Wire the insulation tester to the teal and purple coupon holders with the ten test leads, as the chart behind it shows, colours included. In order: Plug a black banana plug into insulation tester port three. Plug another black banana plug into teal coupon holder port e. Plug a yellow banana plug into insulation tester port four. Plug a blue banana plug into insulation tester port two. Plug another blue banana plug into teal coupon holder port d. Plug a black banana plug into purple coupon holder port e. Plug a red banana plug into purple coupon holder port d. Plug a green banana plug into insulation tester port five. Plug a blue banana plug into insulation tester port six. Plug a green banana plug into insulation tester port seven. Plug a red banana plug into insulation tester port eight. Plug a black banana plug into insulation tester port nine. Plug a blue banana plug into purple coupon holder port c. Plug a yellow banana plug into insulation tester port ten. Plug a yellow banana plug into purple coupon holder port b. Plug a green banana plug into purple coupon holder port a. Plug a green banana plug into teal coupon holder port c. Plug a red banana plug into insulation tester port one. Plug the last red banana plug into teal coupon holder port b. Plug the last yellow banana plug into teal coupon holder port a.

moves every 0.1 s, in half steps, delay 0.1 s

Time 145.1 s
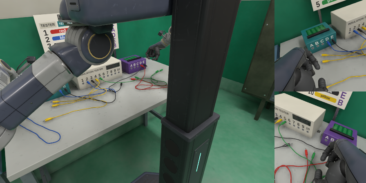C530 R521592521470592473432500574011t518528606i517566608m506543574r490540566l479539559e583585456 L387592418535591523554500416012t517472606i517434608m506457574r490460566l479461560e419552315

B516444498
B517441498
B517441499
B516444499
B514450498
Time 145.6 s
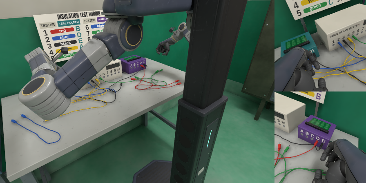C530 R542592549470591473433500574011t518528606i517566608m506543574r490540566l479539559e603585481 L408592446534591522553500415012t517472606i517434608m506457574r490460566l479461560e438552341

B512458499
B509468499
B506479499
hold
hold
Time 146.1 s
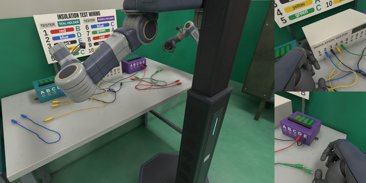C530 R555593564470591473433500574011t518528606i517566608m506543574r490540566l479539559e616585498 L420592463534592521553500415012t517472606i517434608m506457574r490460566l479461560e451552359

hold
hold
hold
hold
hold
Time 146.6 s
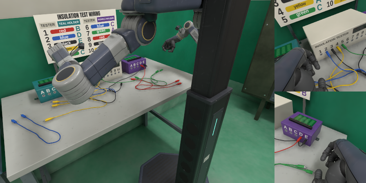C530 R554592563470591473433500574011t518528606i517566608m506543574r490540566l479539559e616585498 L419592462535591522553500415012t517472606i517434608m506457574r490460566l479461560e450552359

hold
hold
L486504486500488500500
L468510475500472500500
L445518459500454500500
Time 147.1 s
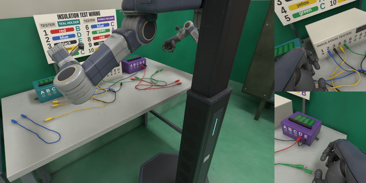C530 R554592563470591473433500574011t518528606i517566608m506543574r490540566l479539559e616585498 L418593461534591523556500417012t517472606i517434608m506457574r490460566l479461560e451552358

L425526445500438500500e532506475
L415530435500430500500e530508480
L413530433500428500500e526518490
L411530433500426502500e520530504
L411532433498424502500e512540518
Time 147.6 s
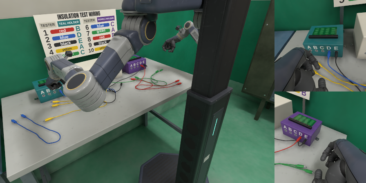C530 R554592563470591473433500574011t518528606i517566608m506543574r490540566l479539559e616585498 L394601445514591539594500467012t517472606i517434608m506457574r490460566l479461560e459555353

L411532435498424500500e502544530
L411530437500424500500e493544540
L411530435498424502500e481538548
L411532435498424502500e469528555
L411532437498424500500e455516561
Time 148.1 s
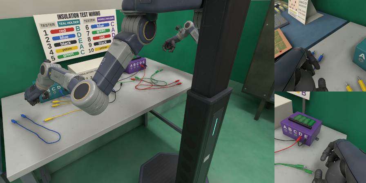C530 R554592563470591473433500574011t518528606i517566608m506543574r490540566l479539559e616585498 L368609427485591538593500537012t517472606i517434608m506457574r490460566l479461560e459566361

L413532437498426500500e445504569
L417536441498430500500e439492575
L425542449500436502500e439484579
L455546469498458502500
L486544488
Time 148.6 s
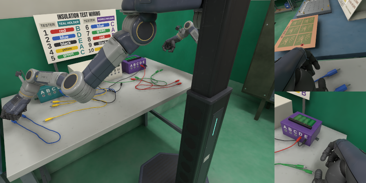C530 R554592563470591473433500574011t518528606i517566608m506543574r490540566l479539559e616585498 L346619412467591524556499583012t517472606i517434608m506457574r490460566l479461560e445566380

L500526496500496500500
L502506500
hold
L502498500
L500500500
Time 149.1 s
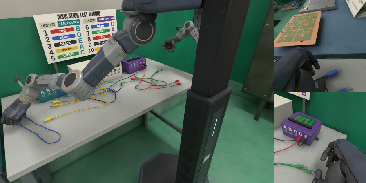C530 R554592563470591473433500574011t518528606i517566608m506543574r490540566l479539559e616585498 L344625410465591521550499587012t517472606i517434608m506457574r490460566l479461560e443566384

L488504506
L478510512498502502500
L476516514
L480520510
L490522504
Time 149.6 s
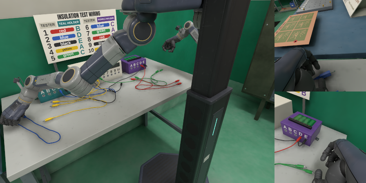C530 R554592563470591473433500574011t518528606i517566608m506543574r490540566l479539559e616585498 L339628413465591520551501586012t517472606i517434608m506457574r490460566l479461560e440565390

L500520500
hold
L502502498
L502502498
hold
Lt500497500i500504500
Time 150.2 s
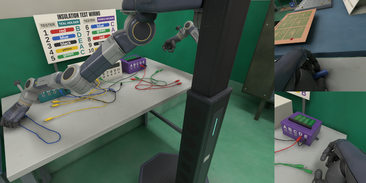C530 R554592563470591473433500574011t518528606i517566608m506543574r490540566l479539559e616585498 L338632413465591520551501586011t518472606i517434608m506457574r490460566l479461560e439565394

Lt500496500i501505500
hold
Li501505500
Lt499498501i500505501
hold
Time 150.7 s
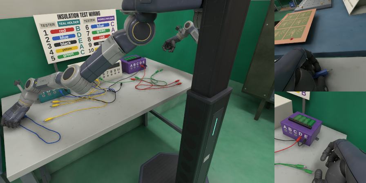C530 R554592563470591473433500574011t518528606i517566608m506543574r490540566l479539559e616585498 L338632413465591520551501586005t518468606i518439608m506457574r490460566l479461560e439565394

Lt499497500i500505500
Lt501494497i502507496m500500499r500500499l500500499
Lt502485491i503514490m500500497r500500497l501500497
Lt503479487i505519485
L502498498i503518487m500500497r500500497l501499497
